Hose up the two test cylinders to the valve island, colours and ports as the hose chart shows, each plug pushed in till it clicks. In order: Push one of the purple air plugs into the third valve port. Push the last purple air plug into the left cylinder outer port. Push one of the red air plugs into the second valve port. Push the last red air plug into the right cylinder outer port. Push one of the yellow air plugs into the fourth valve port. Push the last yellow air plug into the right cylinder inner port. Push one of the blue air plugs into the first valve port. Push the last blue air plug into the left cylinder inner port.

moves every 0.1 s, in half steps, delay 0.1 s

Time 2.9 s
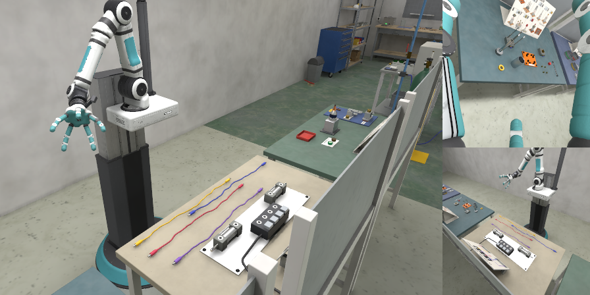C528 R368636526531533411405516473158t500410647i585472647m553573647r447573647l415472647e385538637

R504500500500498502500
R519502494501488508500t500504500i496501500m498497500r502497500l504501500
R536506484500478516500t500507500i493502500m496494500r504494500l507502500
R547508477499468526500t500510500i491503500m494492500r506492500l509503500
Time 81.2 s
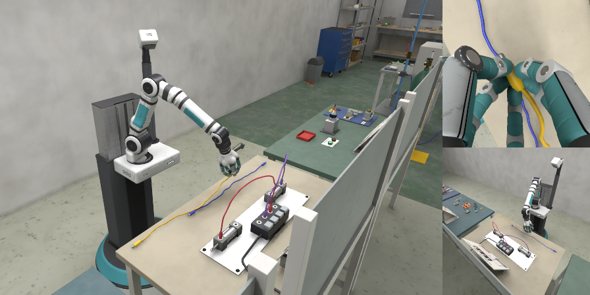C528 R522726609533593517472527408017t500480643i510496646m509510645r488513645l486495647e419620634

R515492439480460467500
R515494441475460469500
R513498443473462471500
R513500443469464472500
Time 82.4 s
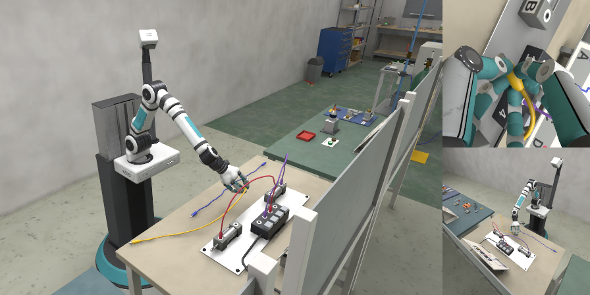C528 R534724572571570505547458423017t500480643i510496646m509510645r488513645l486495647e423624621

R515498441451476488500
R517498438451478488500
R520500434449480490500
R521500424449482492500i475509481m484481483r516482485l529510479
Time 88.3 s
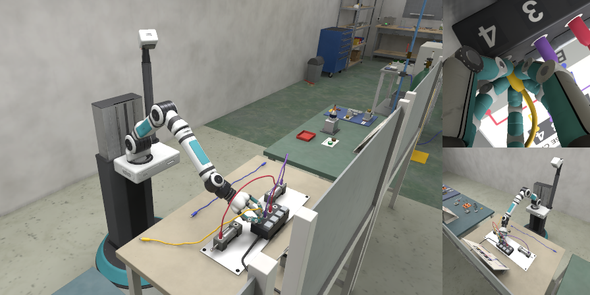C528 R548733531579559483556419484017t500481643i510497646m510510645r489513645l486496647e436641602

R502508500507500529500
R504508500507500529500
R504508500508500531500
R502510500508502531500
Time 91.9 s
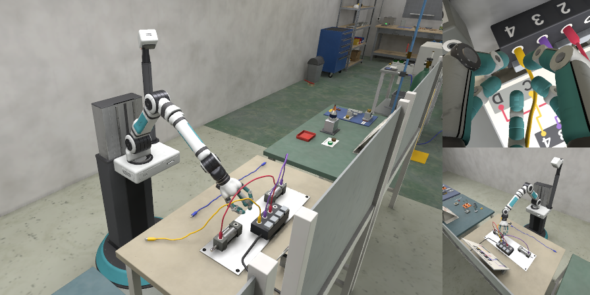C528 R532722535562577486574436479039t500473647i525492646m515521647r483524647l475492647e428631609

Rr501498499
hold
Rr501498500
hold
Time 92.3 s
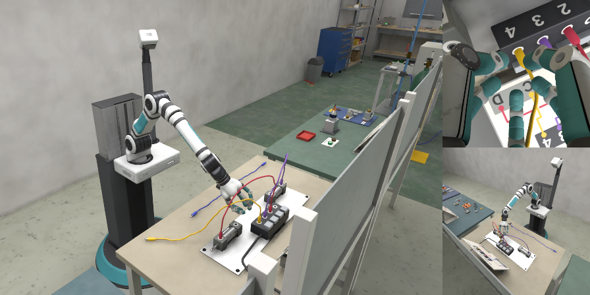C528 R532722535562577486575437479037t500473647i525492646m515521647r484522646l475492647e428631609

hold
hold
hold
hold
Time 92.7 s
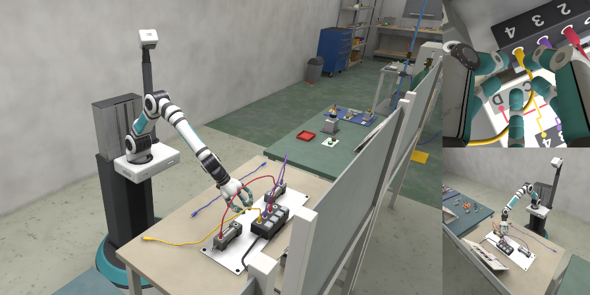C528 R532722535562577486575437479036t500473647i525492646m515521647r485521647l475492647e428631609

hold
hold
R474498497500502502500
R451498492499504506500
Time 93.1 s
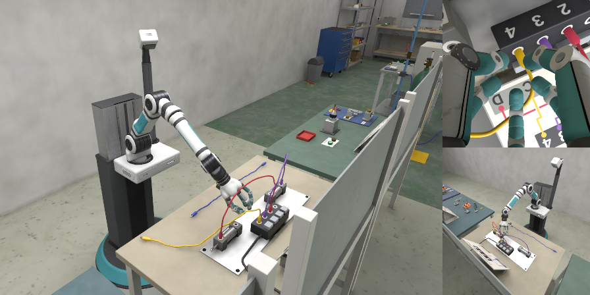C528 R532723535562578486575437479036t500473647i525492646m515521647r485521647l475492647e428631609

R429498490499504508500
R415498488499504512500
R397500484496504516500
R385498483496504520500
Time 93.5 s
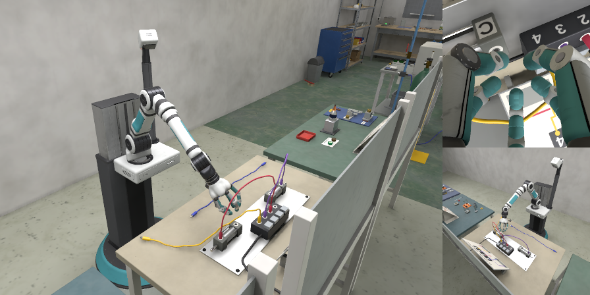C528 R516723532556581483578442478036t500473647i525492646m515521647r485521647l475492647e422628611

R379498482495504524500
R379500482493504525500
R379500482493504527500
R379498482493504527500
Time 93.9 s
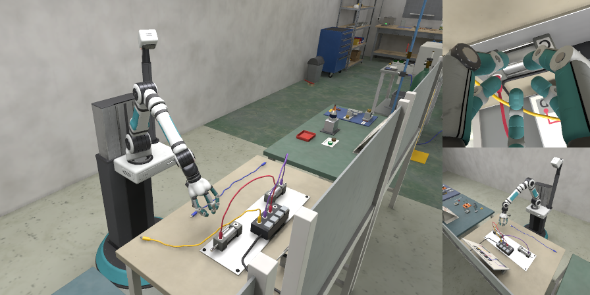C528 R490723528541588478586454478036t500473647i525492646m515521647r485521647l475492647e413623616

R378498480495504528500
R377500482495504530500
R379502482495506528500
R379504482497508526500
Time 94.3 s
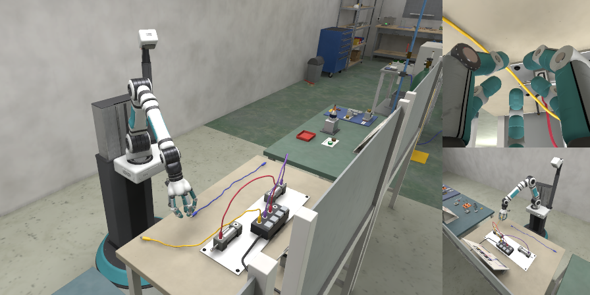C528 R464723524523594473593471477036t500473647i525492646m515521647r485521647l475492647e406620620

R380512480499510524500
R383518480501510522500
R399528484504510519500
R419532487505510513500
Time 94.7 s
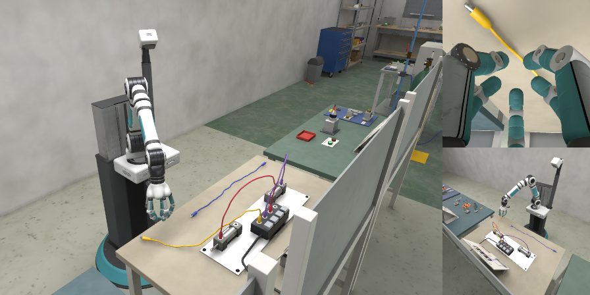C528 R439727519506596473595486471036t500473647i525492646m515521647r485521647l475492647e402619620

R441532491
R460526495
R478514497
hold
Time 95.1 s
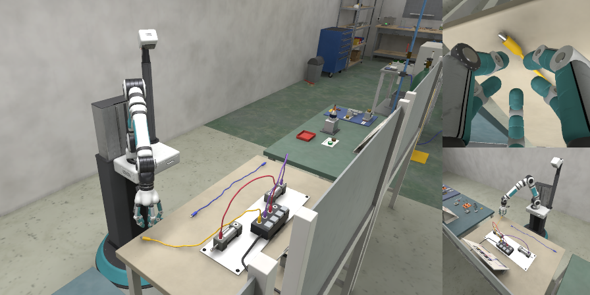C528 R428733517502597474594490467036t500473647i525492646m515521647r485521647l475492647e400620617

hold
hold
R499512494510496503500
R499528488521494507500
R498536484525492509500
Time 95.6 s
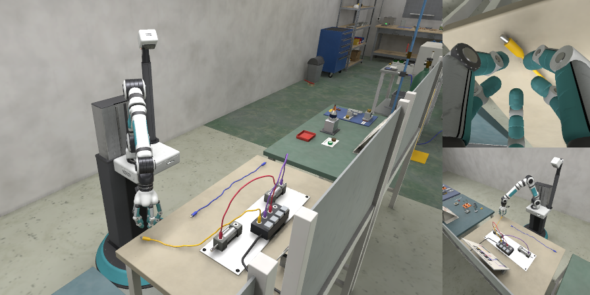C528 R427734517501597476594492468036t500473647i525492646m515521647r485521647l475492647e401621615

R498534484525492509500
R498534484525492507500
R498534486523492507500
R499534492514494504500
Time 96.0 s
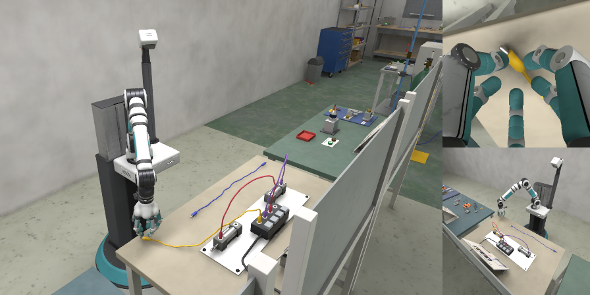C528 R427742514495600495596503473036t500473647i525492646m515521647r485521647l475492647e405628601

R500530498
R500520502500500500500
R498510502
R500506502
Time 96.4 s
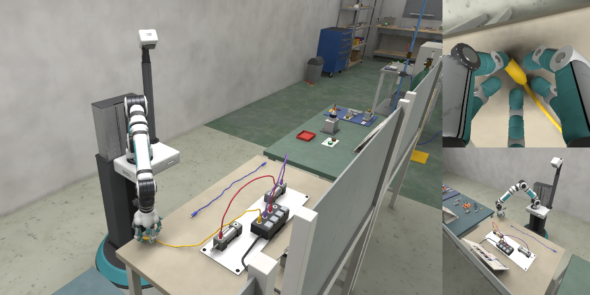C528 R427749513493600502597507476036t500473647i525492646m515521647r485521647l475492647e406632595

R500506502t500501500
hold
hold
hold
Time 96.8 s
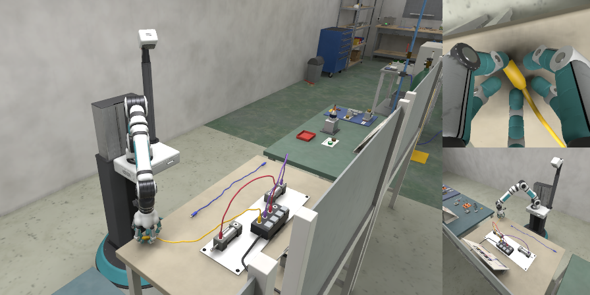C528 R427749513493600502597507476036t500473647i525492646m515521647r485521647l475492647e406633594

R500504500500500500500t500501500i497501500m498497500r502497500l503501500
Rt500499500i496501500m497496500r503496500l505502500
R500504502500500500500t500499500i496501500m497496500r503496500
Rt500500501i496501500m497495500r503496500l505502500
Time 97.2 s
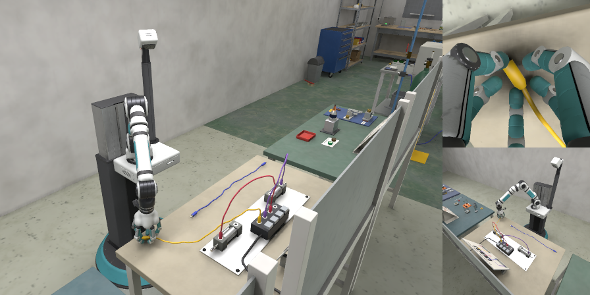C528 R427749513492600502597508476033t500473647i523493646m514519647r486519647l477492647e407633594

R500502502500500500500t500500501i496501500m497495500r503496500l505502500
Rt500499500i496501500m497495500r503496500l505501500
R500502502500500502500i496501500m496495500r503495500l505501500
R500502502i496501500m499499499r500500499l505502499
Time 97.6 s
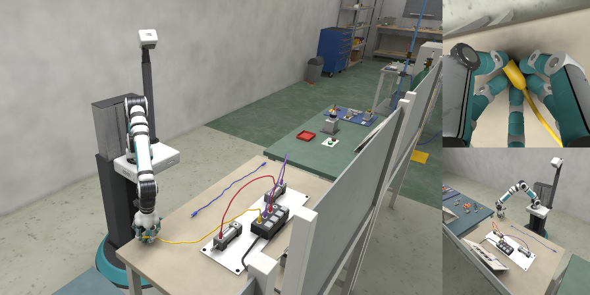C528 R427749513492600502597509476027t500472647i518494646m511515647r489515647l483495647e407633594

R500498502501500506500i495502500l505502500
R500494502503500508500i495502500r500501499l505502500
R500488500501500508500i495502500l500500499
R500482502501500506500t500504498i494502496m495494496r504495497l507502495
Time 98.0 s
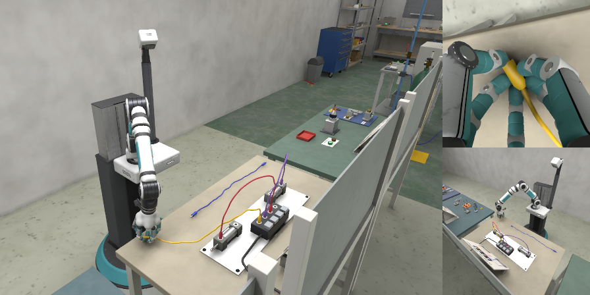C528 R427749513487599503596513476028t500471647i514496647m511514647r489515647l486496648e408634593

R500480502t500512495i485505489m489485490r510486491l517505489
R500478502t500518491i477507482m484479483r516479484l525508482
R500474502t500517492i476508482m484479483r516480484l527508481
R500470500t500511495i475508481l527510480
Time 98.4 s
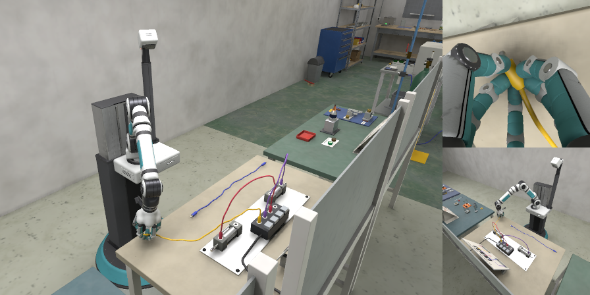C528 R427746513484599504596516476017t500478644i512496646m509510645r490511645l487495646e408633594

R500468500m484482484r515483485
R498468502i475509481m483483484r515484485
R498478502t500511494
R498490502
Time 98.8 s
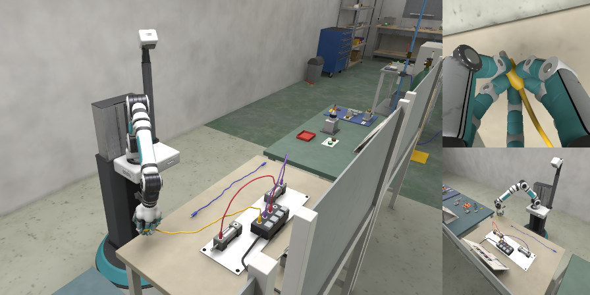C528 R427739513484599504596516476016t500479644i512496646m509509645r491510644l488495646e408631597

hold
Rl527511479
R502496502
R518484504498498498500r516485485
R536470506497498494500
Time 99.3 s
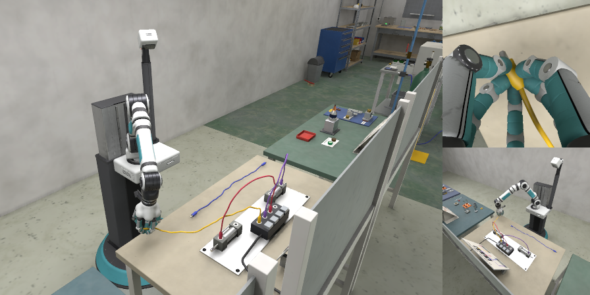C528 R427738513484599504596516476016t500479644i512496646m509510645r491510644l488495646e408631597

R551458510496496483500
R561454511493494471500m482484485r516485486
R573456512492492461500
R583460516491494453500
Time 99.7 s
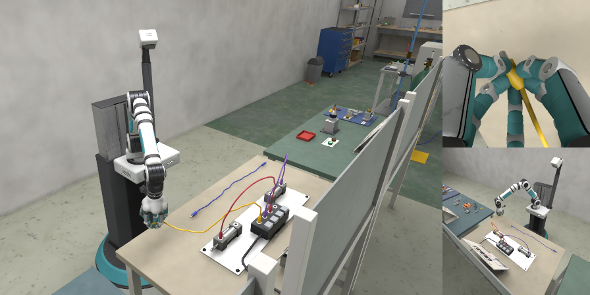C528 R438731514496600500598504479016t500479644i512496646m509510645r491510644l488496646e407628602

R587470514492496449500
R587480514492496447500
R591490515494498445500
R597496515494500445500t500510495m481484484r517485485l527511478
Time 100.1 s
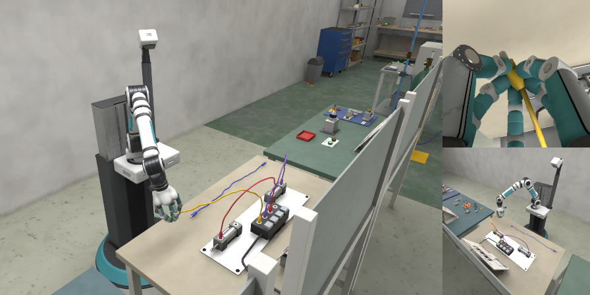C528 R457724517531595495594469483016t500479644i512496646m509510645r491511645l488496646e405624608

R605500516492504449500
R609500517490506450500
R613500519489506456500
R615502519490506465500
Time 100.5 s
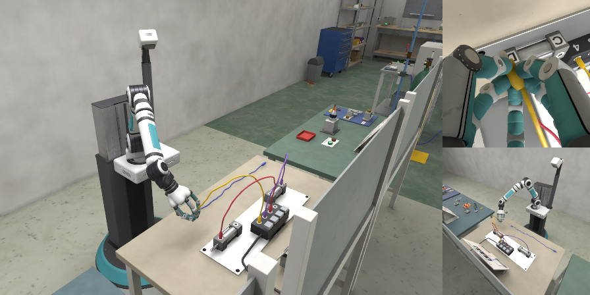C528 R481724520563577490575436484016t500479644i512496646m509510645r491511645l488496646e407624608

R617502520489504471500
R615502517491502477500
R601500516493500487500
R585500514497498494500t500512493i476508482m484481483r515482484l526509481
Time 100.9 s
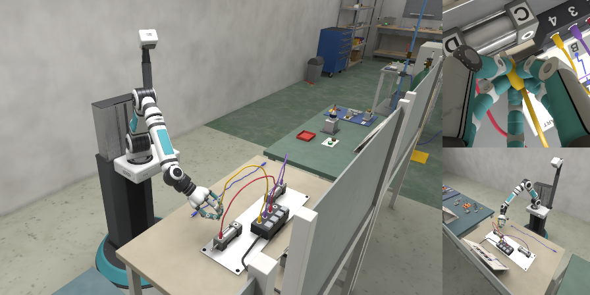C528 R506724524577561483560421487016t500479644i512496646m509510645r491511644l488496646e415627606

R563498511
R545498507
R524498503
hold
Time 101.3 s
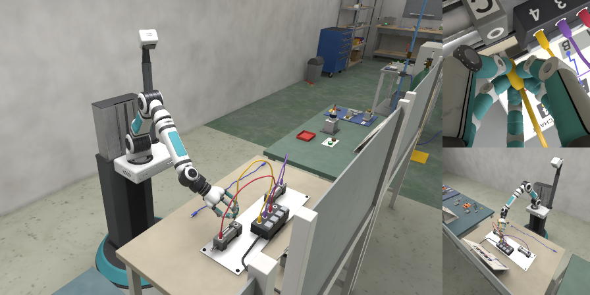C528 R521724526579559483558419489016t500479644i512496646m510509645r491510644l488495646e421630605

hold
hold
R498498502
hold
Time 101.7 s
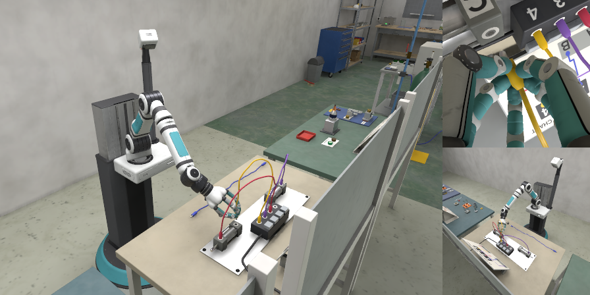C528 R522724526579559483558419489016t500479644i512496646m510509645r491510644l488495646e421631605

hold
hold
R498514500
R498528498
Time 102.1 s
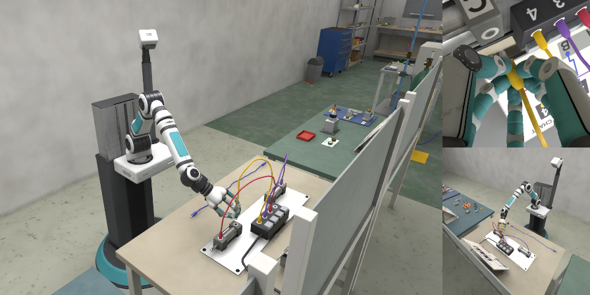C528 R522724526579559482558419489016t500479644i512496646m510509645r491510644l488495646e421630605

R498530498
R498518500
R496508502
R498506502
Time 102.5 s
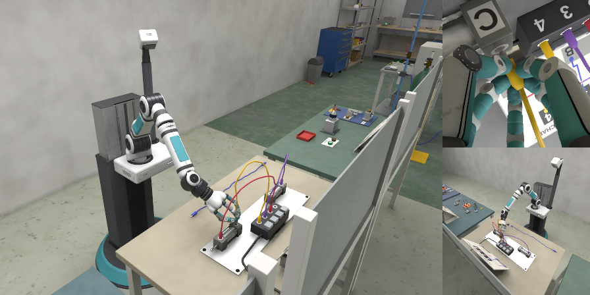C528 R522730526579559483558419489016t500479644i512496646m510509645r491510644l488495646e423633603

R498508500
R498510500
R498510500
R498514500
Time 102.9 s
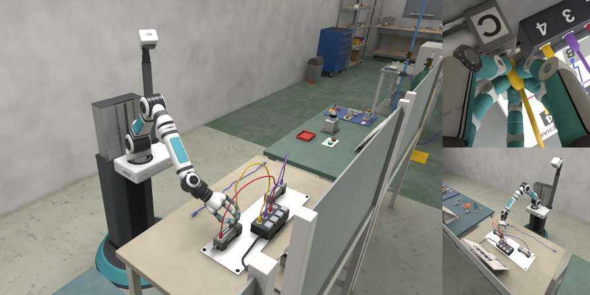C528 R522731526579558483557419489016t500479644i512496646m510510645r491510644l488496646e423633602

R498512502
R498508502
hold
hold
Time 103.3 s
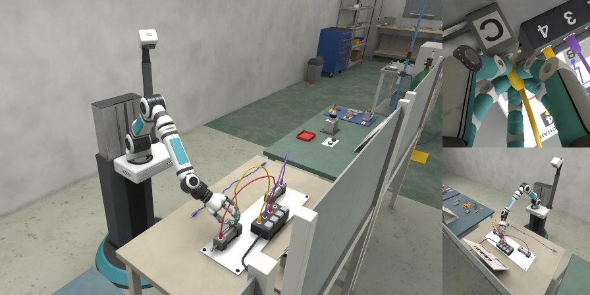C528 R522732526579558482557419489016t500479643i512496646m510510645r491510644l488496646e424634602

hold
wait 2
R502508502504500515500
R504508500507500527500
R504508500506500533500
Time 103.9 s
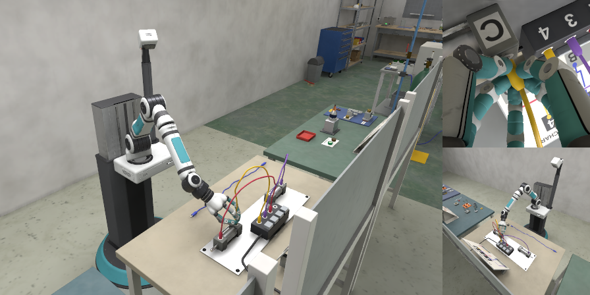C528 R522732526576563484562423488016t500479643i512496646m510510645r491511644l488496646e424634602

R504508500508500533500
R504508500508500533500
R504510500506500531500
R502520500504502521500t500506498i475508482m484482485r516482485l527509480
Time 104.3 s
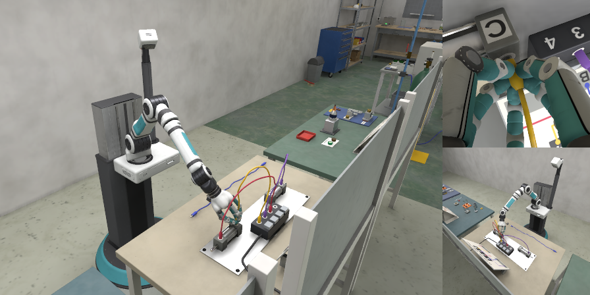C528 R523732525560579487578439485012t500483641i512496645m509509644r491509644l488496646e427635602

R498528502501502506500r515483486
R496534504500500498500t500507497i476508483l526509482
R496538504501500494500
R498530502499500492500m484482484l526506482
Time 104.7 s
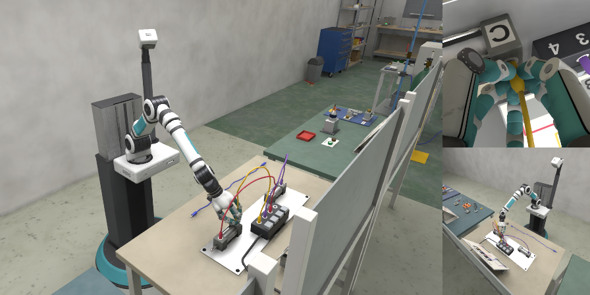C528 R522734526557581487579441484011t500486641i512498645m509509645r490509644l488498646e428636602

R496526502499500490500
R496526504499498488500
R494522503497500488500
R496514502
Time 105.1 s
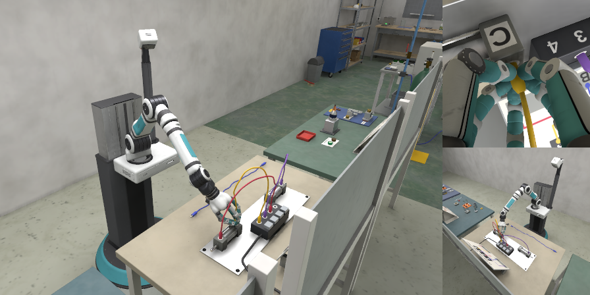C528 R522734526565575485574434486012t500486640i512499645m510510645r490510645l488499646e427635602

R498504502502500502500
R502496502503500508500
R502492500503500510500
hold
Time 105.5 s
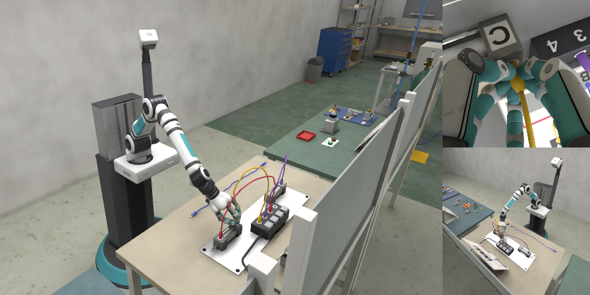C528 R522734526563577485575436485012t500485641i512497645m510509645r490509645l488497646e426634603

Rt500506496m484483484r515484485l525508481
R500496502500500500500
hold
Ri476508482m484484485r515485486
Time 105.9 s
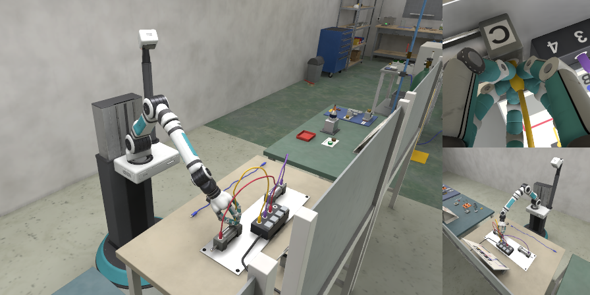C528 R522734526561578486577438485011t500485641i512497645m510508645r490509645l488497646e427635603

Rt500505497i481506488m488487489r512488490l520507487
Rt500502499i493502496m496496497r504496497l507502496
R498496500500500500500t500499500i501500500m500501500r500501500l499500500
hold
R498496500502500502500t500499500m500500499r500500499
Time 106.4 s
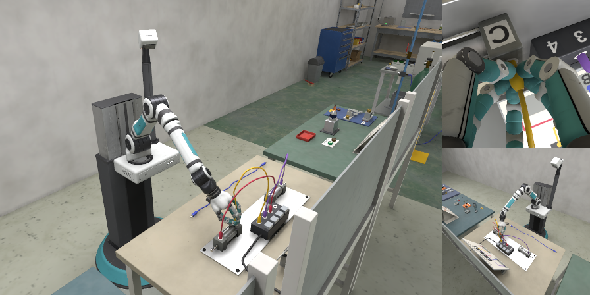C528 R522734526561578486577438485013t500484641i513496646m511509646r489509645l487496647e427635603

R498496502t500499500i500500499m500500499r500500499l500500499
R496492502500500502500t500497500i502500499m501502499r499502499l498499499
R490482503t500496500i503499499m502503500r498503500l497499499
R481472506t500498500i504499500l497499500
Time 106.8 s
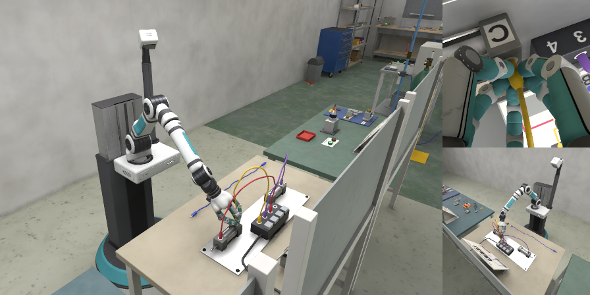C528 R522733526560579486577439484017t500482641i515496646m511511645r489511645l485496646e427634603

R467466508t500497502i505498501m502504501r498505501l496499501
R452462511t500495503i507497501m503507501r497507501l494498501
R436462513t500494504m502507501l493497501
R430466516i504498501r498505501
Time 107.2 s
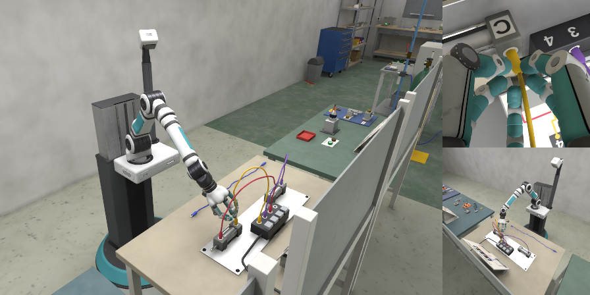C528 R516726527560579486577439484027t500478643i520494646m514515646r486516645l481494646e422630607

R452480511
Rt500500501r500502501
Ri501500500m500501500
hold
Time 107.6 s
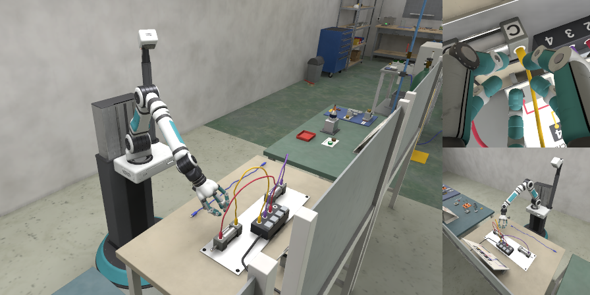C528 R506722529560579486577439484036t500473646i524492647m515520646r484521646l476492647e416625611

R493496505500498502500
R480496518495490507500
R466498532488482515500
R457500541479472522500
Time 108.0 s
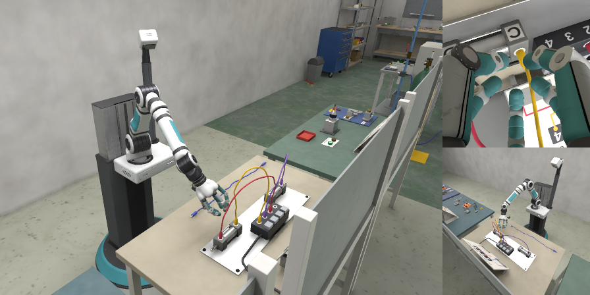C528 R505722530558580487579441488036t500474646i525492647m515521646r485521647l476492647e415625612

R454500547473462527500
R452500551468452533500
R448500552466446536500
R448502550465444538500
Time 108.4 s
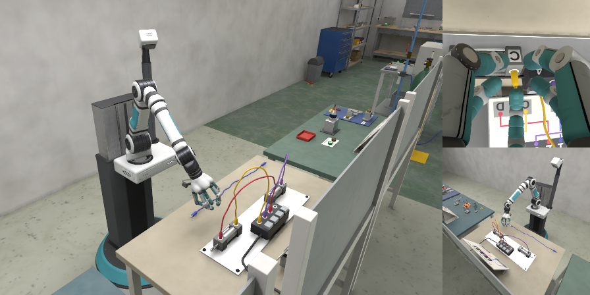C528 R495723540546587485588457521036t500474646i525492647m515521646r485521647l476492647e411620621

R450506551467442538500
R450512553469440541500
R448518552471440539500
R448524550480446536500
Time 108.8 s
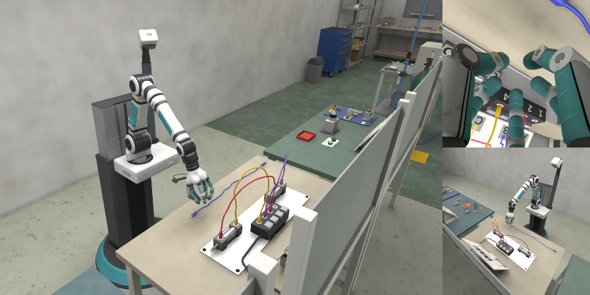C528 R484724551528593478577492564036t500474646i525492647m515521646r485521647l476492647e405617630

R453528545486456531500
R464530534494474519500
R473528525499490508500
R484518514
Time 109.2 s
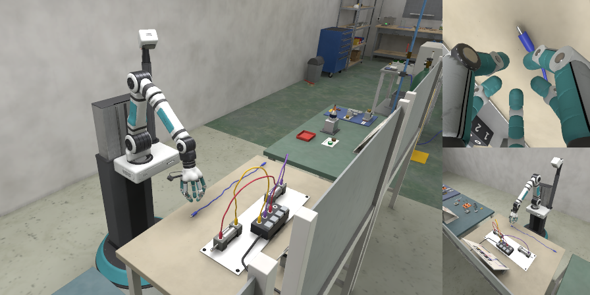C528 R474730560516595474552514584036t500474646i525492647m515521646r485521647l476492647e402615636

hold
R498498500500500500500
R498498500
R498502498502500502500
R503522490511504511500
